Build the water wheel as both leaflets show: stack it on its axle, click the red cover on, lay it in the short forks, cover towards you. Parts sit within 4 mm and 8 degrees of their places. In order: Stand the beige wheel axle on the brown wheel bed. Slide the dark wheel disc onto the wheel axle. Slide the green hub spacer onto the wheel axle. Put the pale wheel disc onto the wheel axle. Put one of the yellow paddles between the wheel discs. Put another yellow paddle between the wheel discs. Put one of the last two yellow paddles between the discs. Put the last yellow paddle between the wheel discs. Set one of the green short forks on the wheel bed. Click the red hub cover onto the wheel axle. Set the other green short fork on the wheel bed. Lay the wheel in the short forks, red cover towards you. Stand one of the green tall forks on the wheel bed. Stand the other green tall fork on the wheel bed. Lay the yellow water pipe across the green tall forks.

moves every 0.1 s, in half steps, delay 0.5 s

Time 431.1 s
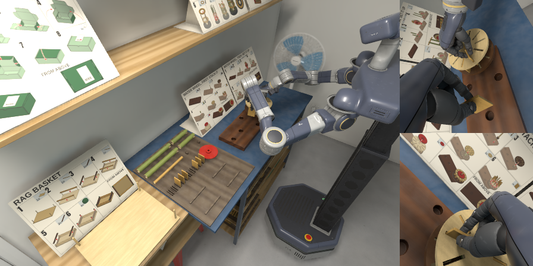C542 R589711548495600502409495540000t515539625i516555626m507544568r490541561l478540555e679685577 L570688506500600500461500408000t515460624i516444626m507456569r490459561l479460555e570660411

Rt500503499i500496499
Rt501500500i500499500
Rt500498500i500501500
Rt500498500i500502500
hold
hold
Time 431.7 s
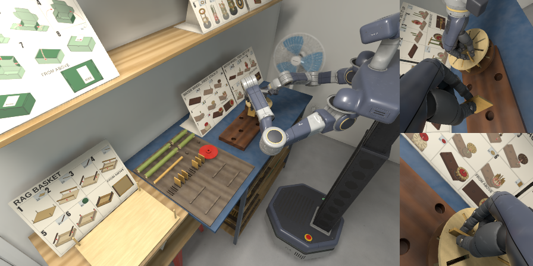C542 R589714548495600502409495540000t515539625i516555626m507544568r490541561l478540555e680687576 L570688506500600500461500408000t515460624i516444626m507456569r490459561l479460555e570660411

R502492499t500494500i499505500m500500502r500500502l500500501 L506498504500498500500
R502482499t500495499i499504499r500499503l500500502 L510498513500494500500
R504462500m500500502l501499503e492476511 L520500528501486502500
R505438502m500500502r500500502e485464514 L531500547503478501500
R515434513500492500500i500501500m500500502r500500502e500468518 L541500563502470499500t502495499
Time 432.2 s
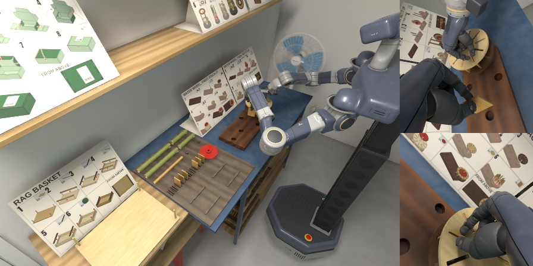C542 R589714548495600502409495540000t515537625i516557626m507544568r490541561l478540555e679687576 L570688506500600500461500408000t515460624i516444626m507456569r490459561l479460555e570660411

R537450531499480498500m499500502r500500502l500500501e538482524 L545502572503466501500
R554468548499472498500m499500502l500500501e569496525 L548502573503466501500
R560484551500466500500e585506520 L549500574503464501500
R561494553499466498500m500500501e586510512 L549500574503464501500
R561496553499466498500e580510506 L548500573504464500500
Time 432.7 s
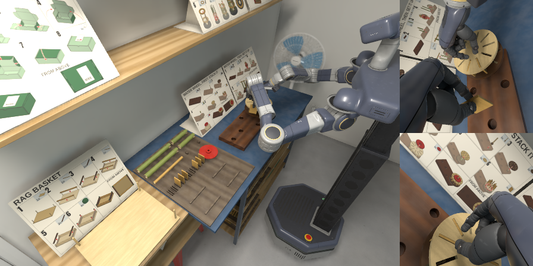C542 R589703548495600503408495539005t515532624i515561625m507544571r490540564l479539558e677682578 L574688514500600500474500403000t515460624i516444626m507456569r490459561l479460555e569659414

R560498551499466498500e573508501 L545500572504464500500
R558498552499466498500 L545500572504464500500
R558496552501466497500 L545500572503464501500
R560496551501466497500 L545502572503464501500
R560496551501466497500 L547502571504464500500e541484605
